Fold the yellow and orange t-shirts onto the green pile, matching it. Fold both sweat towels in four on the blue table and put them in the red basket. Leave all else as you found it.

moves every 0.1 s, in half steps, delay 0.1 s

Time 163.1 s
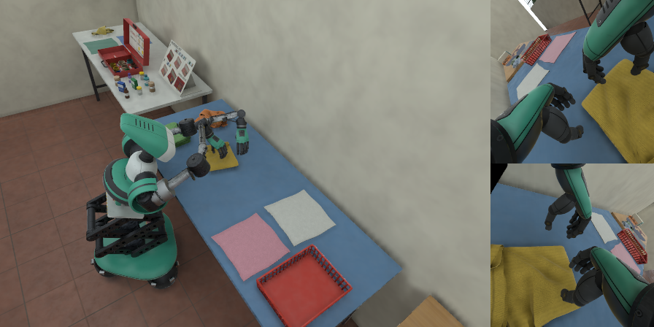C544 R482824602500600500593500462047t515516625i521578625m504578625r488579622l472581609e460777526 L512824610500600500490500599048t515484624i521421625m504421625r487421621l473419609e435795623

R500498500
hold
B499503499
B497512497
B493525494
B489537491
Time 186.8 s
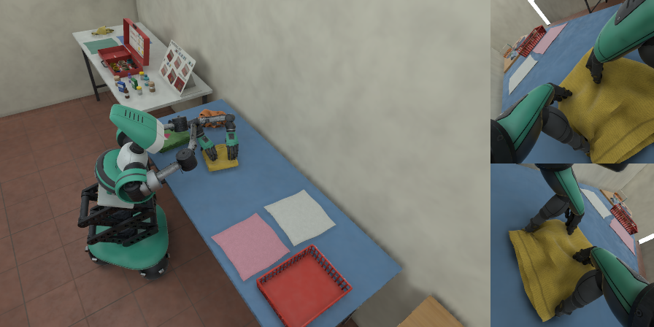C544 R466841617500600500579500439096t515487623i521606624m504607625r488607621l472604602e442790548 L497841622500600500483500599096t515512623i521396625m504393625r487393622l472399604e417814654

R492502506 L499502510i500497499
R492502506 L499502510i500496499
R495502505 L498504508
R495502505i501499500m499495501 L498504508
R493502504 L500502508
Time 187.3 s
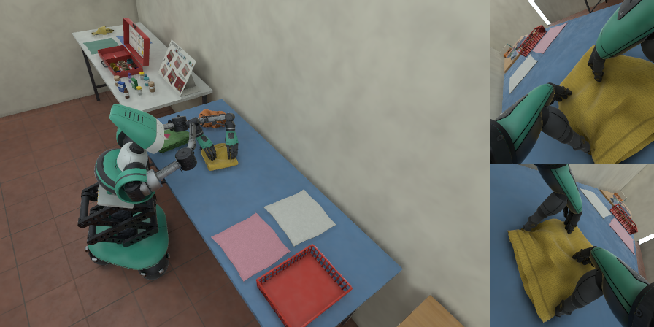C544 R465841619500600499579499439096t515487623i521605624m504607626r488607621l472604602e442790550 L497841624500600500483500598096t516512623i521393624m504394625r487393622l472399604e417814654

R492504506i500498500 L500502508
R492504506i500497501 L500502508i499500500
R495502505i500496501 L498502508
Ri500494502 Li499501500
Ri499494502m499495500 Lm499503500
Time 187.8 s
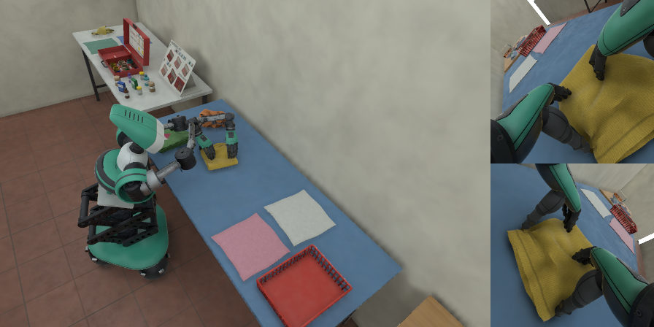C544 R463841619500600499579499439096t515487623i521601625m504606626r488607621l472604602e441790551 L497841626500600500483500599096t515512623i521393624m504394625r487393622l472399604e416814655

R498504501i499494502 L502504501i500501500
Ri499494501 Li500501501
hold
Li500502501
Ri500497501m500497501 Lr501500500
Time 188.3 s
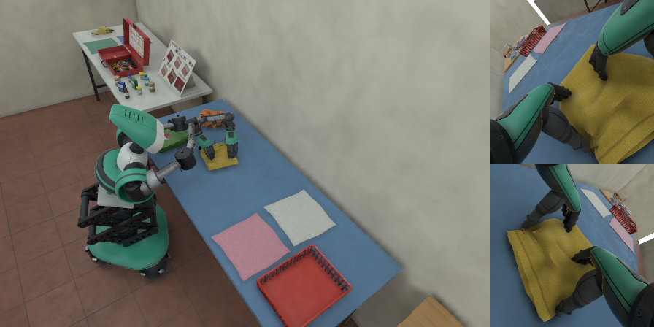C544 R463841619501600499579499439096t515487623i521596626m504605625r488607621l472604602e441790551 L497841626500600500483500599096t515512623i521394624m504394625r487393622l472399604e416814655

Rm500498501 Li501502501
Lm499502501
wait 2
R499492502m500498500 L499492502r499500500
R499480502i500498500 L499480502i500501500
R500470500 L502470501
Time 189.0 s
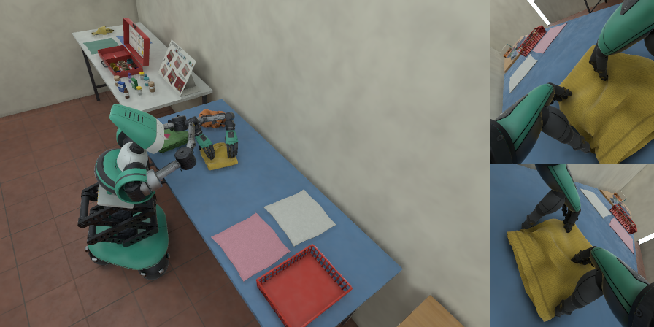C544 R463838620500600500579500439096t515487623i521594627m504604625r488607621l472604602e441790551 L497839626500600500483500598096t515513623i521397625m504396626r487393622l472399604e417813655

R501466498502500501500i500506499m500501500 L501464498i500499500m499500500
R501462496502498501500i500510498m500502500 L499460498i500496499m500498500
R501462496502496501500i500509498m500502500 L498460499502504501500
R503464495500494500500 L498464501500508500500
R506466491500494500500m500501500 L498464499500510500500m501499499
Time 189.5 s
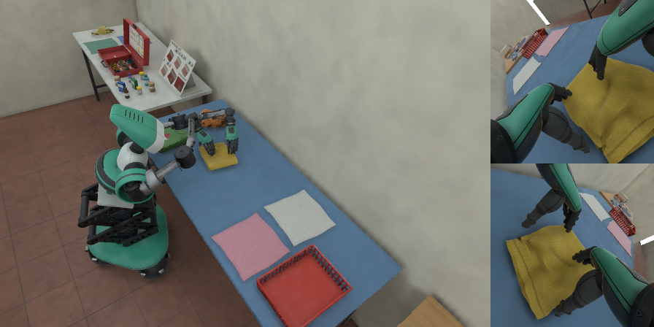C544 R464829619500600501581501442096t515487623i521605624m504606625r488607621l472604602e441786549 L497830626500600500486500599096t515513623i521395625m503394626r487393622l472398604e418808652

R507470489e502476486 L496468501500510500500
R507474489500496500500e497474487 L496472501500508500500
R504484493 L496482499
R501492498
hold
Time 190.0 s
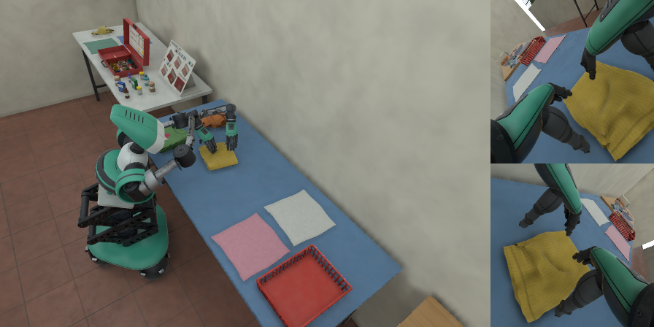C544 R465825617500600501583501444096t515487623i521605624m504606625r488607621l472604602e440781546 L496825626500600500490500600096t515513623i521395625m504393625r487393622l472398604e420804650

hold
hold
hold
B501496500
B504484500
L501500498 B509468500
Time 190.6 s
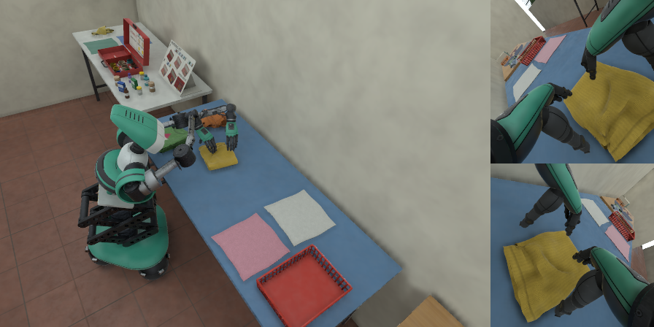C544 R465825616500600500583500444096t515487623i521605624m504606625r488607621l472604602e442781544 L497825625500600500490500600096t515513623i521395625m504393625r487393622l472398604e421804647

B513455500
B515449500
B515449500
B513456500
B509469500
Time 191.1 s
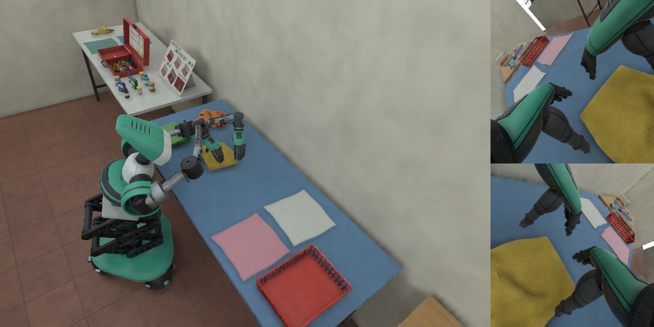C544 R479825593499600501583501444096t515487623i521605624m504606625r488607621l472604602e454782523 L510825602500600501490499600096t515513623i521395625m504393625r487393622l472398604e434804626

B504485500
hold
hold
hold
hold
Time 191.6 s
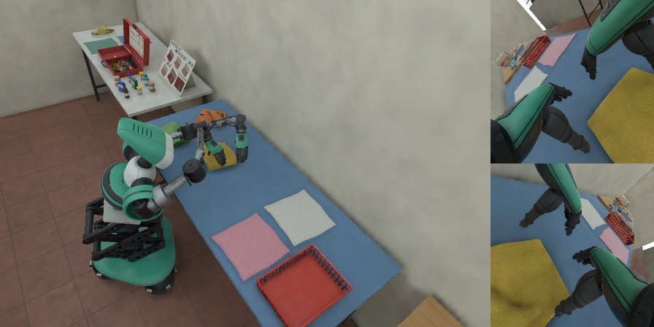C544 R480825591500600501583501444096t515487623i521605624m504606625r488607621l472604602e456781520 L512825600500600500490500600096t515513623i521395625m504393625r487393622l472398604e436804623

R497502497t500508502i500498501m500497500r500497500l500498501 L496502501t500497501i500503501m500504500r500503500l500503502
R489504501t500514502i500492501m500492500r500491500l500494503 L490504508t500492502i500509501m500509501r500508500l500508504
R485508502500498500500t500516501i500489501m500488500r500488500l500492504 L487506511t500489501i500512500m500513500r500512500l500510505
R485508500t500512500i500488500m500488500r500488500 L487508509t500488500i500510499m500512500r500511500l500510504
R488510497t500510500i500489500m500488500r500488500l500495502 L490508508t500490500i500509500m500512500r500512500l500510502
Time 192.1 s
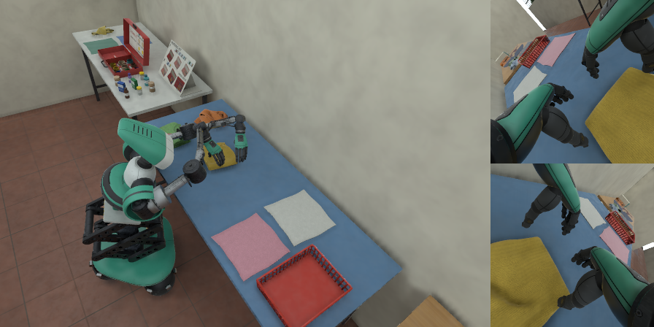C544 R478826591500600501583501444074t515504625i521593626m504594625r488594621l472596606e457782520 L510826601500600500490500600078t516501625i521408625m504407625r487406622l472409609e434806626

R488510497t500512500i500489500m500488500r500488500l500492503 L490508508t499489500i500512500m500512500r500512500l500512501
R490510499500498500500t500506500i500489500m500488500r500488500l500488502 L490510508t500487500i500512500m500512500r500512500
R490510499t500504500i500490500m500493500r500494500 L488512507t500489500i500505500m500505500r500506500l500502499
R492512500t500502500i500495500m500495500r500495500l500494500 L490512508500498500500t500497500i500504500m500505500r500505500l500501499
R492514498i500497500m500496500r500496500l500495500 L492512506t500497500i500503500r500504500
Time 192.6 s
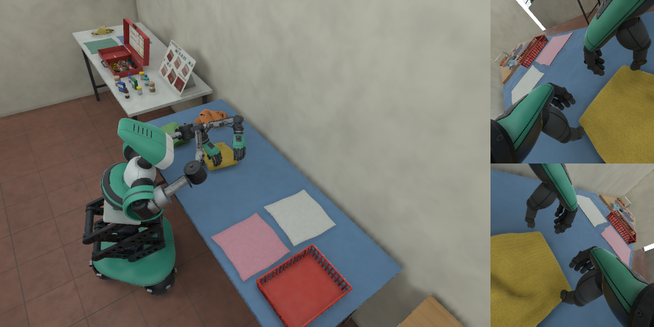C544 R476829590500600501584501445049t515514625i521577626m504579626r488580622l472583609e457783519 L507829603500600500490500599049t515485625i521421625m504421625r487420622l472421609e431810630

R494516500498498499500t500503500r500497500 L495514505i500502500m500501500l500501500
R496516499t500505499i500496499 L495514503t501485498i500507499m500503499
R496516499500500500500t500501500i501500500 L495516503t500498500i500501500m500501500
R496514499t500501500 L495516503i500499500
R496514499t500499500i500502500 L495516503
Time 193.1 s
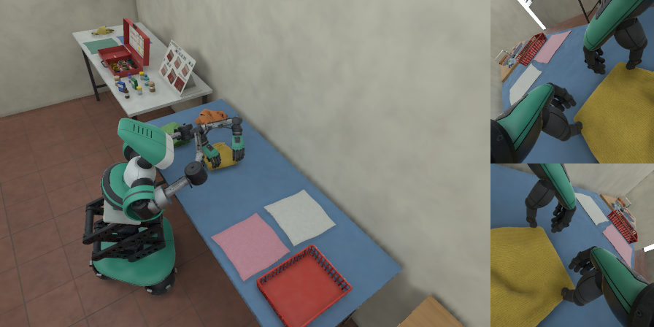C544 R475834590500600500584500445043t515518624i521576626m504576625r488577622l472579609e458785519 L506833604500600500489500599042t515481624i521425625m504424625r487423622l472421609e430813632

R498516499 L495516503
R498516499 L497516503
R498516499 L498516501t500501500
R498514499 L498516499
R498514499 L498516499
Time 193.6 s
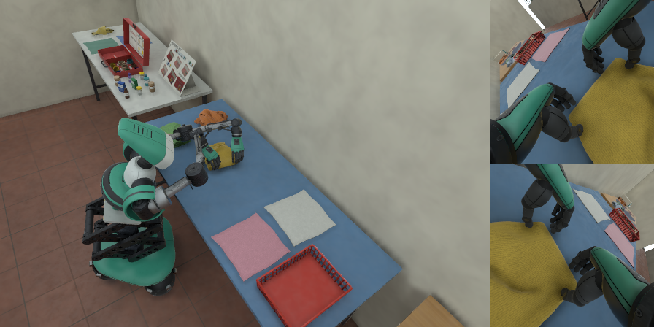C544 R474838590500600500584500445044t515517624i521576625m504576625r488577622l472579609e459787520 L506837605500600500489500599043t515482625i521424625m504424625r487423622l472421609e429816634

R500512500 L500514500
R500512500 L500512500
R498508499 L498508499
hold
hold
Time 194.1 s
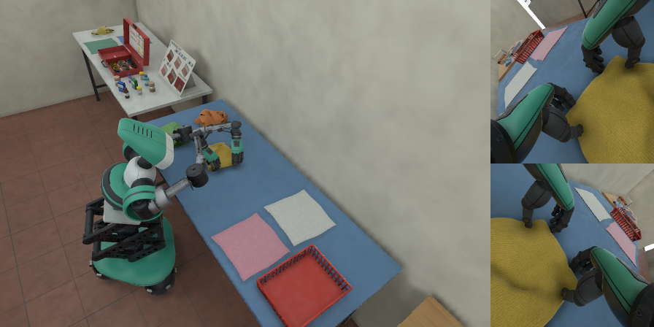C544 R474840590500600500584500445044t515518624i521576625m504576625r488577622l472579609e459788520 L505840605500600500489500599043t515482624i521424625m504424625r487423622l472421609e428817634

L500500500
hold
hold
R499500502 L499500502
hold
hold
Rt500500501 L499500502
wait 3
L498502499
R498502499 L498504499
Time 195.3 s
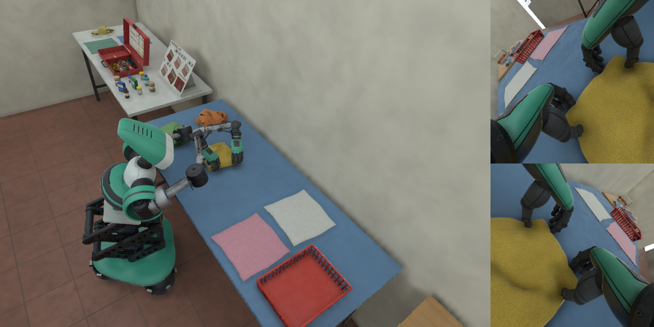C544 R474840590500600500584500445043t515518625i521576625m504576625r488577622l472579609e459788520 L505840605500600500490500599043t515482624i521424625m504424625r487423622l472421609e428817634

R498504499t500499499 L500506500
R500506500 L500506500
L500508500
R499504502
L500506500t501501500
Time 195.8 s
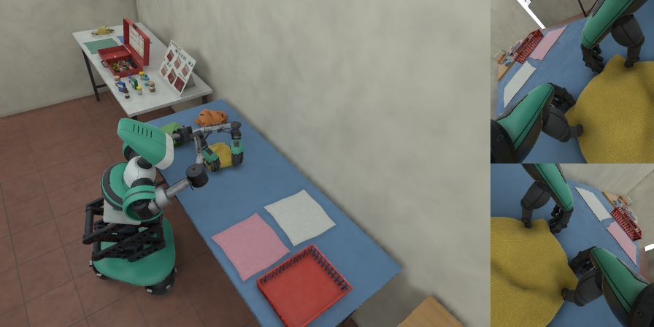C544 R474841590500600501584501445043t515518624i521576625m504576625r488577622l472579609e459789520 L505841605500600501490499599043t515482624i521424625m504424625r487423622l472421609e428818634

R500504500
R500504500
Lt501501500
Rt501498501 L499506502
R500504500
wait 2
R499506502t501500500i500499500m500498500r500498500l500498500 Lt501500500i500501500m500502500r500502500l500503500
Rt500505500i500496500m500495500r500495500l500494500 Lt501496500i500505500m500505500r500505500l500506500
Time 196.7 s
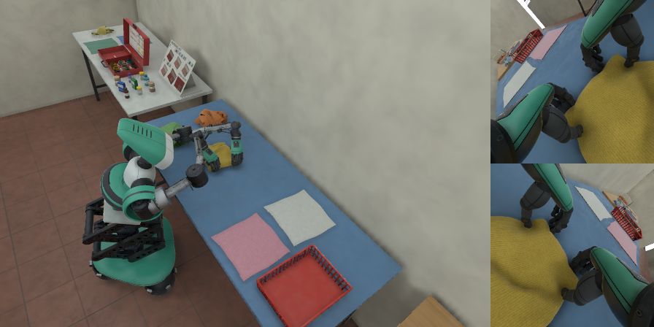C544 R474841590499600501584501445043t515518624i521576625m504575625r488576622l472578609e459789520 L505842605500600501490499599043t514482624i521424625m504424625r487424622l472422609e428818634

R499504502m500495500r500495500 Lr500505500l500506500
Ri500496500m500495500r500495500l500494500 L502506501i500505500m500505500r500505500l500505500
Rt500505500i500496500m500495500r500495500l500495500 Lt501496500i500505500m500505500r500505500l500505500
R502506499i500496500m500495500r500495500l500495500 Li500505500m500505500r500506500l500505500
Rt500505500i500496500m500494500r500495500l500495500 Lt501496500i500505500m500505500r500506500l500505500
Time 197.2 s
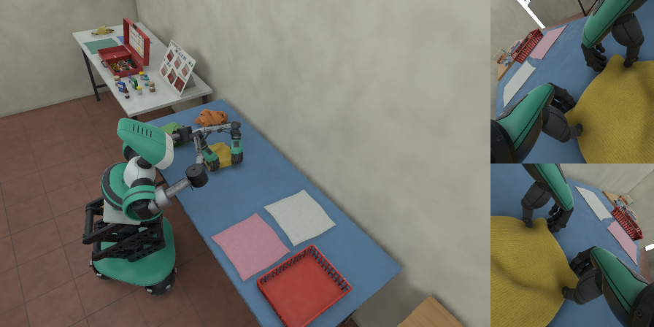C544 R474841591499600501584501445032t515522625i521570625m504567626r488568622l472569609e459789520 L505842605500600501489499599034t514480624i521432625m504432625r487433622l472432609e428818634

Rt500506500i500495500m500494500r500495500l500495500 L500508500t501495500i500505500m500505500r500506500l500505500
Rt500506500i500495500m500494500r500495500l501495500 Li500505500m500505500r500506500l500505500
Rt500507500i500495500m500494500r500495500l501495500 Lt501494500i500506500m500505500r500506500l500505500
Rt500508500i500495500m500494500r500495500l500495500 L502506501i500506500m500506500r500506500l500505500
R502504501t500503499i500494500m500494499r500495500l500495500 Lt501498500i500507500m500506500r500506500l501505500
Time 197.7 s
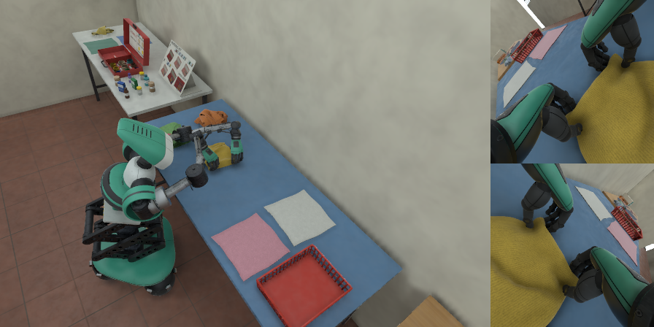C544 R474841591499600501584501445022t515525625i521565626m504559626r488561622l473562609e459789520 L505842605500600501489499599026t514479624i521438626m505438626r487441622l472439609e428818634

Ri500494500m500493499r500495500l500495500 Li500507499m499506499r500506500l501505500
R502506501i500493499m500494499r500495500l500495500 Li500508499m500507499r500506500l500505500
Ri500493499m500494499r500495500l500495500 Li500508499m500506499r500506499l500505500
Ri500493500m500494500r500495500l500495500 Lt500498500i499507499m500506500r500505499l500505500
Ri500494500m500494500r500495500l500495500 Li499508499m500506500l500505500
